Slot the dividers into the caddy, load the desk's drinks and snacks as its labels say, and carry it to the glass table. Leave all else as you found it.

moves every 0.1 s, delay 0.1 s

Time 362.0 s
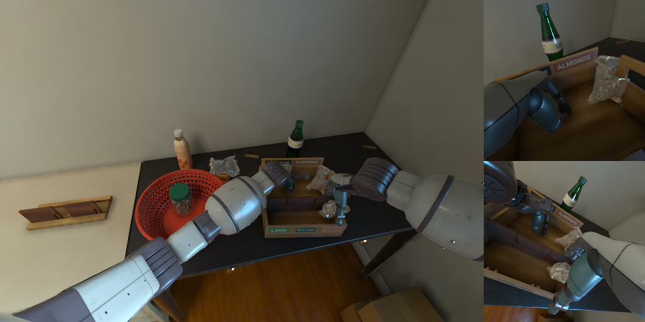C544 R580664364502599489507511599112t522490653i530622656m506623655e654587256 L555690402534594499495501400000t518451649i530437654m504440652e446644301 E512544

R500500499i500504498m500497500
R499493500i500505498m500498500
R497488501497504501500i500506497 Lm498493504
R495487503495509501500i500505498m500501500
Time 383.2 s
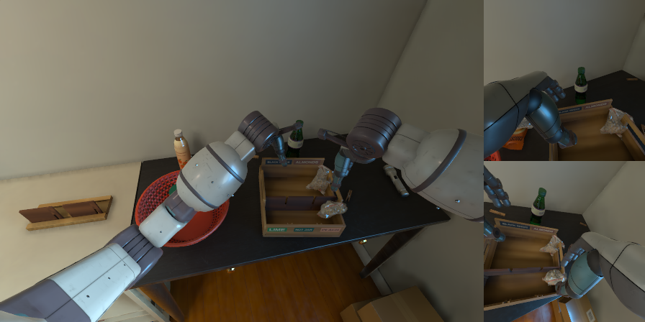C544 R574630367489599489552515584055t521529653i530583654m506625654e650580267 L532633400544589512516505401090t521498653i530387655m506387654e429640303 E512544

R497481510508512503500t501503499i500495499m500495500 L451478491504483492500e475510477
R497486512508513504500t500497500i500499500m500498500 L450481491504483492500e477511476
R496490512508513504500t500500501i500499500m500496500 L450484491504483492500e479512474
R496494512508513503500m500494500 L449488491504483492500e481512472
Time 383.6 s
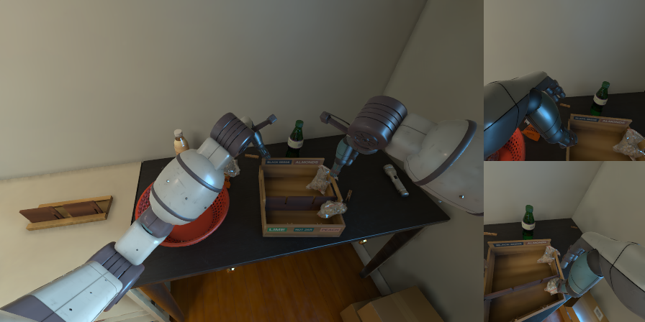C544 R573622372482598503565510575050t521531653i530581654m506622654e649581269 L512623397549582528540508409090t521498653i530387655m505387654e419645293 E512544

R495494513509513503500t500502500m500491500 L449489492504483492500e482511471
R495496514509513503500t500504499m500490500 L448493491504482492500e483511469
R495497514509513504500m500490500 L447496491504482492500e484511467
R495497513508513504500t500502500m500489500 L447498491504483492500e486511466
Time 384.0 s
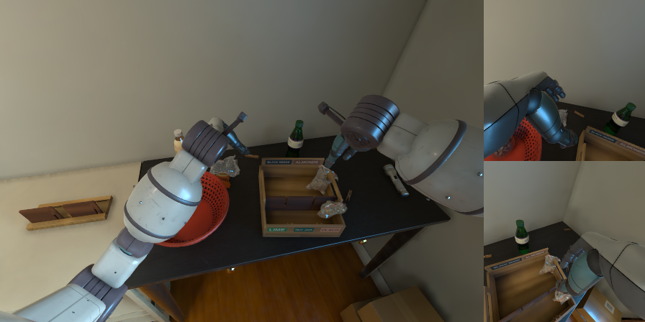C544 R570620378479596518578505563042t522533653i530581654m506611654e646584272 L491619394550574545562506421090t521498653i530387655m505387654e412649281 E512544

R495496513508513503500m500489500 L447498491505483492500e488510466
R494497513509512503500m500489500 L447499491505482492500e491510467
R494497513508512503500m500489500 L450500492504483493500e494508470
R496498508505508502500m500489500 L468500495502489495500e497505481
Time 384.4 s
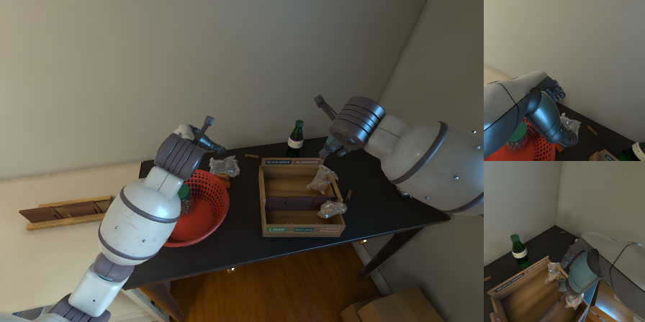C544 R568618383478592533588504548034t522535653i530581654m506597654e642588275 L470617391546565561579502439090t521498653i530387655m505387654e408653267 E512544

Rm500489500
Rm500490500
Rt501511497i500493498m500498499
Rt499500500i500500501m500499500
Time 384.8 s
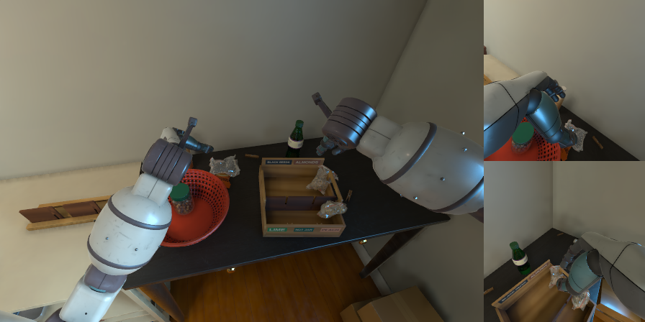C544 R567618385479590537590503544027t522535653i530581654m506584654e640589276 L464617390544562565583500444090t521498653i530387655m505387654e408654265 E512544

Rt500498501i500502501m500498501
R499499500t500505499i500497500m500496500
R499498500t500498500i500501500m500497500
Rm500499500
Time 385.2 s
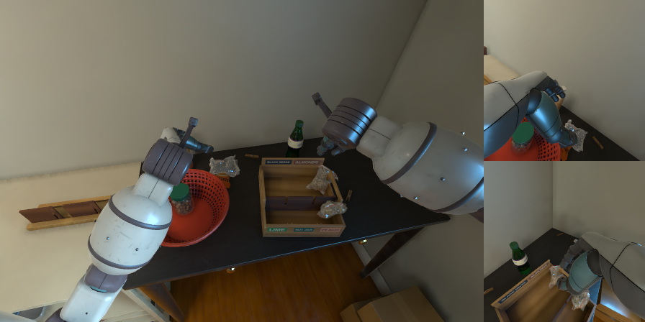C544 R567617385479590537590503544019t522540652i530578654m506582654e641589276 L464617390544563565583500444090t521498653i530387655m505387654e408654266 E512544

hold
hold
hold
B500500503
B501501511
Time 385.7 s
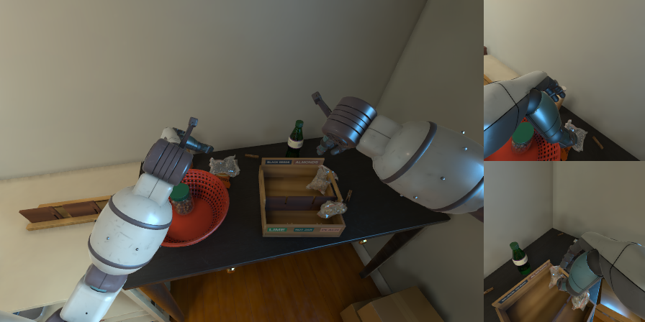C544 R567617385479590537590503544025t521535653i530581655m506581655e640589277 L464617390544563565583500444090t521498653i530387655m505387654e408654265 E512544

B502501521
B502502531
B503502539
B503503548
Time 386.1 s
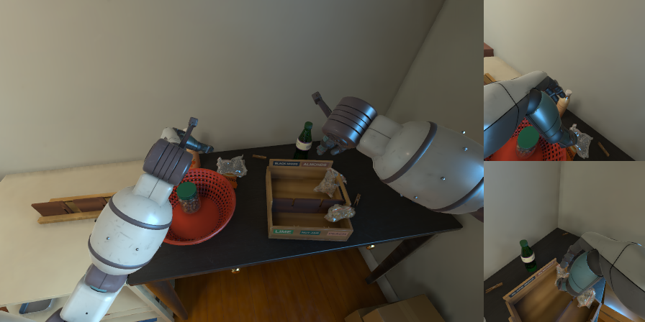C544 R567617385478590537590503544025t521535653i530581655m506581655e639589279 L464617390544563565583500444090t521498653i530387655m505387654e407654264 E512544

L499500500 B504503556
B504504563
B505504569
B506505575
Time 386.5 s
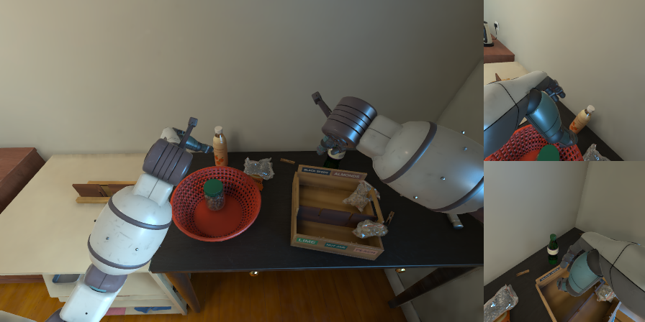C544 R567617385478590537590503544025t521535653i530581655m506581655e638589280 L464617390544563565583500444090t521498653i530387655m505387654e406654263 E512544

B506505580
B506505583
B506505585
B506505586
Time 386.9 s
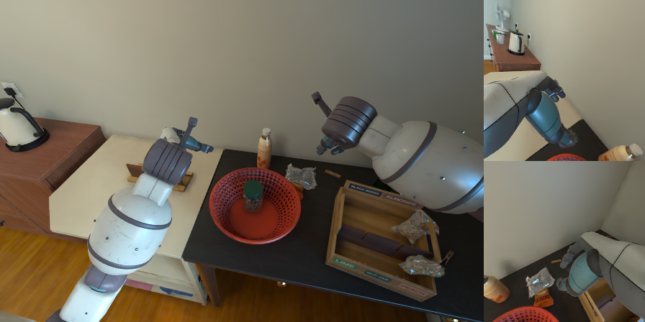C544 R567617385479590537590503544025t521535653i530581655m506581655e638589281 L464617390544563564583500444090t521498653i530387655m505387654e406654263 E512544

B506506586
B506506585
B506505583
B505505580
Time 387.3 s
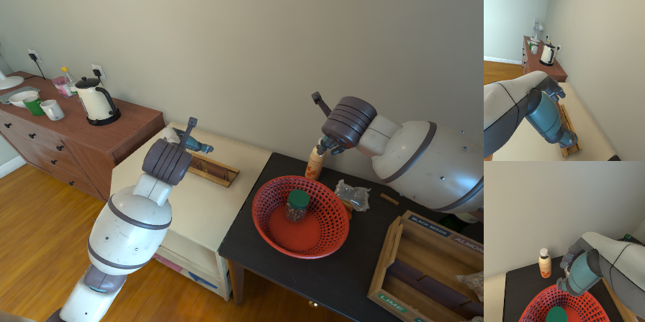C544 R567617385479591537590503544025t521535653i530581655m506581655e638589281 L464617390544563564583500444090t521498653i530387655m505387654e406654263 E512544

B505504575
B505504570
B505504564
B504504557
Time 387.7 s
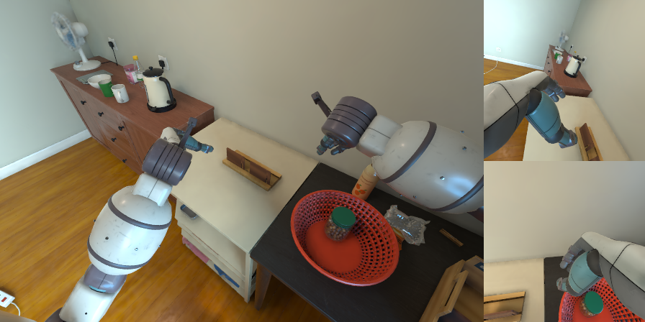C544 R567617385479591537590503544025t521535653i530581655m506581655e639589280 L464617390544563564583500444090t521498653i530387655m505387654e406654264 E512544

B503503549
B503502540
B503502531
B502501522
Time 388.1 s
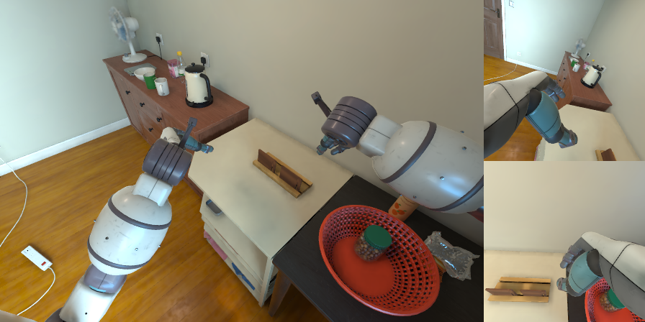C544 R567617385479591537590503544025t521535653i530581655m506581655e640589278 L464617390544562564583500444090t521498653i530387655m505387654e407654265 E512544

B501501513
hold
hold
hold
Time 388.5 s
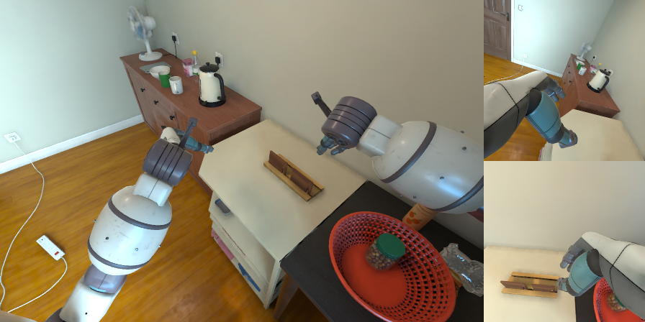C544 R567617385479591537590503544025t521535653i530581655m506581655e641589276 L464617390544563565583500444090t521498653i530387655m505387654e408654265 E512544

hold
hold
hold
E493500
